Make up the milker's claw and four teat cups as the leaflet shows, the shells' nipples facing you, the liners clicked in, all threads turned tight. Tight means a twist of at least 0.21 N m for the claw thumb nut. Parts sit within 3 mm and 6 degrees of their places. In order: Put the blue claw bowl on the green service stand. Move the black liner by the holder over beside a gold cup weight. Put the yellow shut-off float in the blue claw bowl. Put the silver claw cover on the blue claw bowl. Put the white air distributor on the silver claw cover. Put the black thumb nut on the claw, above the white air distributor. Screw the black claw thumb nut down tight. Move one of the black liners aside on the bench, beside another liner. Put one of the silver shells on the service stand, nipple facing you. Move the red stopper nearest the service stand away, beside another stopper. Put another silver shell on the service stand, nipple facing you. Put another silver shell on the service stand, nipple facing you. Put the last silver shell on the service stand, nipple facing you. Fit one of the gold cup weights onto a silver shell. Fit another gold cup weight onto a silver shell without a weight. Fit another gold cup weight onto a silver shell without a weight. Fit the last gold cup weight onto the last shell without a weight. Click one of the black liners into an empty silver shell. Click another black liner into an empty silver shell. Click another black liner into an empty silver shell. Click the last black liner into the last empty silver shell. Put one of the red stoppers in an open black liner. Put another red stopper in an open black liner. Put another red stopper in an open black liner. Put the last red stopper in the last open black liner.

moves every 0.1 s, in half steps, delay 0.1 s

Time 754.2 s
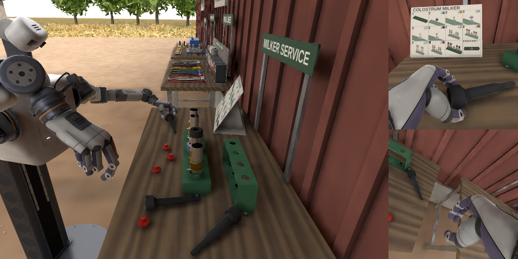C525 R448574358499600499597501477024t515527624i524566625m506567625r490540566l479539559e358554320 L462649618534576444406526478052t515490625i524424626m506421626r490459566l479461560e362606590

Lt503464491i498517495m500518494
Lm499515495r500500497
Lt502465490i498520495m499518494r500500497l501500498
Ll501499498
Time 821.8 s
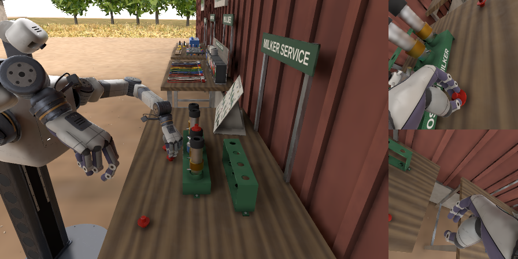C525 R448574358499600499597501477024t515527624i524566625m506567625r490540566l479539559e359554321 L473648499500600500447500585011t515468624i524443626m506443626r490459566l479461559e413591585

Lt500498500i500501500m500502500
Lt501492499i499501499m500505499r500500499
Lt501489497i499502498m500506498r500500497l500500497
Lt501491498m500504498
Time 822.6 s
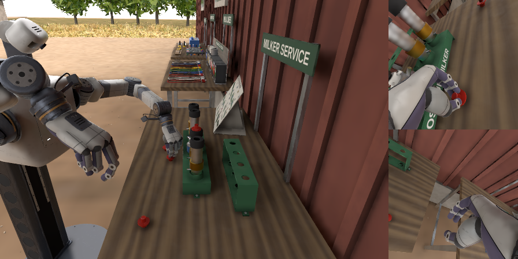C525 R448574358499600499597501477024t515527624i524566625m506567625r490540566l479539559e359554321 L473648499500600500447500585008t515467624i523444625m506443625r490459562l479461556e413591585

Li500505499r500500497l500500498
hold
L500494500t500489497r499499497l500500498
L500482500
L500458500
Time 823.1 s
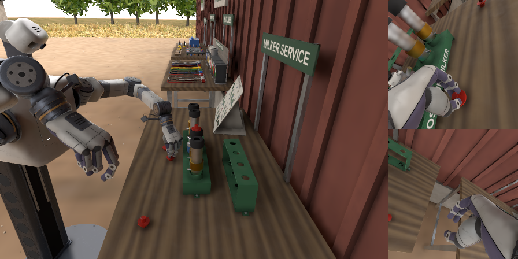C525 R448574358499600499597501477024t515527624i524566625m506567625r490540566l479539559e359554321 L473648499500600500447500585008t515467624i524445625m506443625r490459559l479460553e413591585

L502432501r500499498l500499499
L507410503
L511396510
L517390515
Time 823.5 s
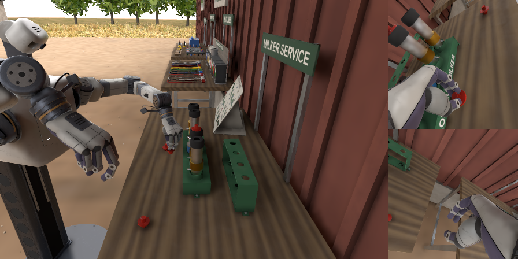C525 R448574358499600499597501477024t515527624i524566625m506567625r490540566l479539559e359554321 L474636499500600500447500585008t515467624i524445625m506443625r490458556l478459551e413588586

L520388518e513476495
L524390520e519476491
L531392523
L540398532
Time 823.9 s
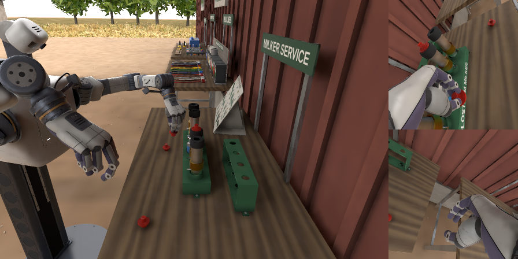C525 R448574358499600499597501477024t515527624i524566625m506567625r490540566l479539559e359554321 L477614502500600500447500585008t515467624i524445625m506443625r490458556l478459551e415583585

L551408542
L560420550
L570432559
L571450560
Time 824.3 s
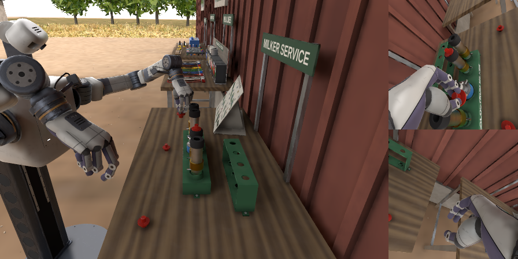C525 R448574358499600499597501477024t515527624i524566625m506567625r490540566l479539559e359555321 L487594510500600500447500585008t515467624i524445625m506443625r490458556l478459551e421581581

L567470555t500488496i498505498m500507497r500499500l500499500
L551492542t500487496
L528512524
L509520509
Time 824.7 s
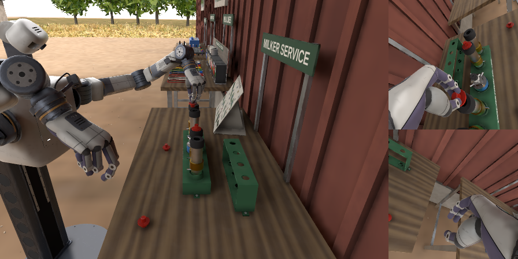C525 R448574358499600499597501477024t515527624i524566625m506567625r490540566l479539559e359555321 L500587521499600499447500585008t515467624i524445625m506443626r490457556l478458551e428579576

Li499506498
hold
hold
L498504499499500497500
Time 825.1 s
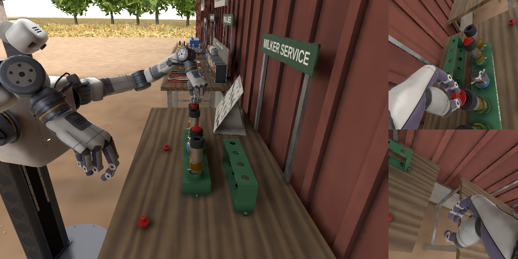C525 R448574358499600499597501477024t515527624i524566625m506567625r490540566l479539559e359555321 L501590522500600500447500585008t515467624i524445625m506443626r490457556l478458551e427580577

L499506497
L498508499497500496500
L499510497
L500512500499500497500
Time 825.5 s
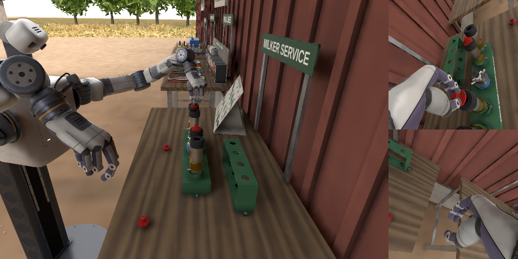C525 R448574358499600499597501477024t515527624i524566625m506567625r490540566l479539559e359555321 L501591522501600499447502585008t515467624i524445625m506443626r490457556l478458551e426581577

L501512498
L500510500
L500508500
hold
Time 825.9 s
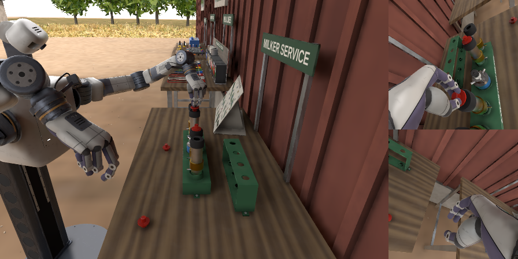C525 R448574358499600499597501477024t515527624i524566625m506567625r490540566l479539559e359555321 L501593522503600498447503585008t515467624i524445625m506443626r490457556l478458551e425581578

hold
hold
L500502500t502479492i498509496m499511494
L500504500t503474489i497512495m499514493
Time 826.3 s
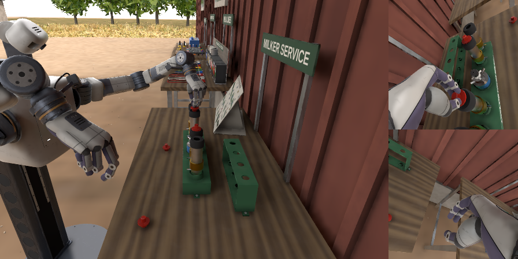C525 R448574358499600499597501477024t515527624i524566625m506567625r490540566l479539559e359555321 L501594522503600498447503585007t515467624i524445625m506443626r490457556l478458551e425582578

L500508500t503473489
L500512500i497512495m499515493
L500516500m499515492
L500518500
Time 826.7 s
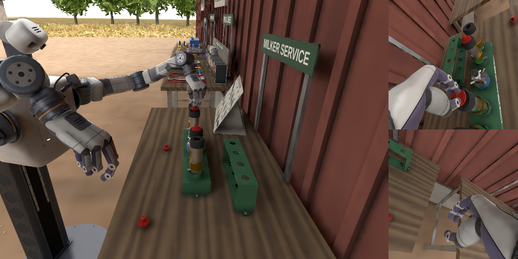C525 R448574358499600499597501477024t515527624i524566625m506567625r490540566l479539559e359555321 L501594522503600498447503585006t515466624i523445625m506443625r490457556l478458551e425582579

L502520501
L502520501
L500522500
L500526500e493498506
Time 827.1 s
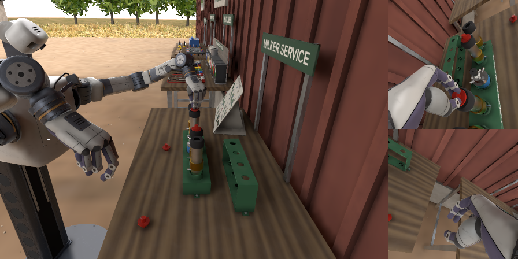C525 R447574358499600500597501477024t515527624i524566625m506567625r490540566l479539559e359555321 L501596522503600498447503585007t515466624i524445625m508443625r490457556l478458551e424582579

L502528501
L500528500
L500532500
L502536501
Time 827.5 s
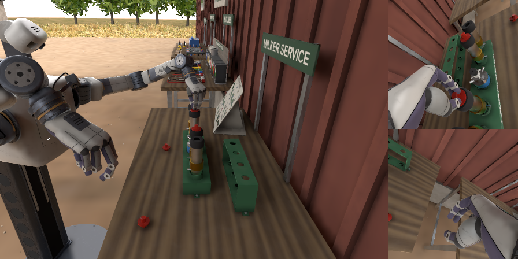C525 R447574358499600500597501477024t515527624i524566625m506567625r490540566l479539559e359554321 L501597522504600498447504585007t515466624i523446625m508443625r490457556l478458551e423582580

L502540501
L502542501
L502544501
hold
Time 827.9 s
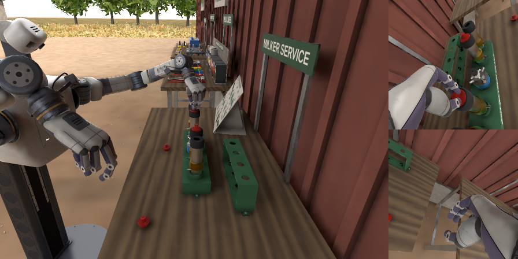C525 R447574357499600500597501477024t515527624i524566625m506567625r490540566l479539559e359554321 L501597522505600498447505585006t515466624i523446625m508443625r490457556l478458551e423582580

L506506501499500502500
L505506503501500503500
hold
hold
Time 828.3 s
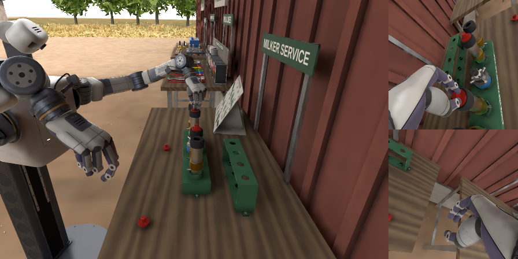C525 R448574358499600499597501477024t515527624i524566625m506567625r490540566l479539559e359555321 L502597522504600498447504584007t515466624i524446625m508443625r490457556l478458551e423582580

hold
hold
L501506498502502505500t502478492i498510496m497512495
L501504498503502508500t501491498i499504499m499505499
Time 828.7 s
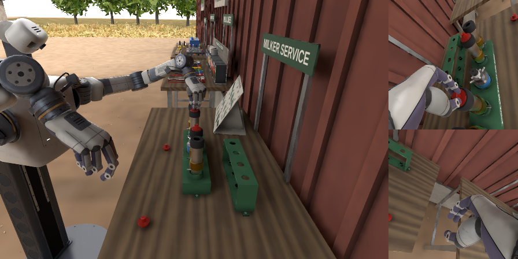C525 R448574358499600499597501477024t515527624i524566625m506567625r490540566l479539559e359554321 L501597522504600498447504585007t515466624i524446625m508443625r490457556l478458551e423582580

L501502498t500501500i500499500m501499500
L503500499t500503500i500497500m501497500
Lt500504500i500495500m501495500
L500500500t500507500i501488500m500490499r500501504l500500502
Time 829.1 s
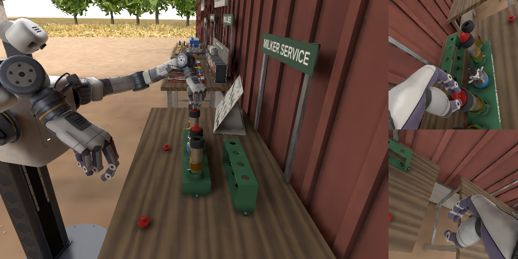C525 R448574358499600499597501477024t515527624i524566625m506567625r490540566l479539559e359554321 L501597522501600499447501585012t515469624i524444625m508441626r490457556l478458551e425582579

Lt500507500i500489500m499492500l501502505
Lt500502500i500493500m498495500r500503504l500502503
Lr500501505l501502505
Lt500498500r500501505
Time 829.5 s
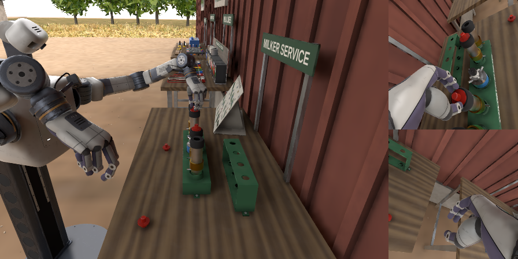C525 R448574358499600499597501477024t515527624i524566625m506567625r490540566l479539559e359554321 L501597522501600499447501585027t515475624i524433625m507433625r490460561l478460555e425582579

Lm500501500l501501504
L500494500l500500502
L500484500r500500501l500500501
L500462500t500502500i500499500m500498500
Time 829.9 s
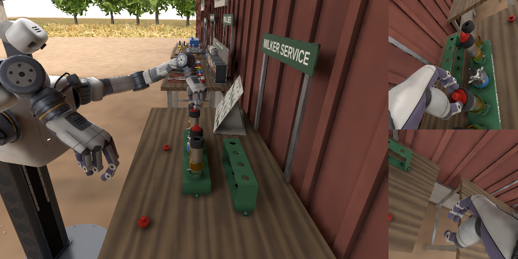C525 R448574358499600499597501477024t515527624i524566625m506567625r490540566l479539559e359554321 L501596522501600499447501585025t515473624i524433625m507433625r490460565l479461559e425582579

L497436501
L476448500500498500500
L443496500500492500500
L415542502500488500500
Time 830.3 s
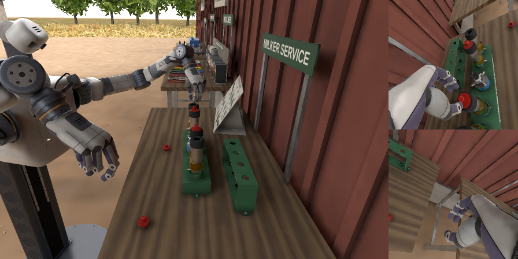C525 R448574357499600500597501477024t515527624i524566625m506567625r490540566l479539559e359554321 L498587522501600499446501584029t515475624i524432625m507431625r490460566l479461559e427579577

L408562503500486500500
R499500502 L411570502499486502500
L420578500499486502500
L432586499499488502500
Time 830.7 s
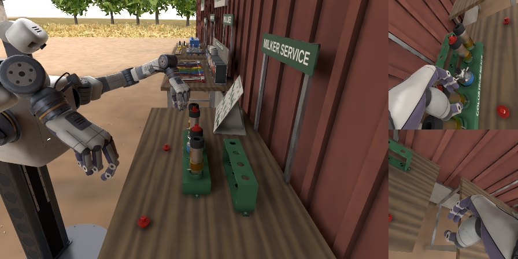C525 R448574358499600500597501477024t515527624i524566625m506567625r490540566l479539559e359554321 L480599522501600499438501579029t515475624i524432625m507431625r490460566l479461559e409579589

L443596500501488503500
L455602501499486502500
L464604501500486500500
L471600502500490500500
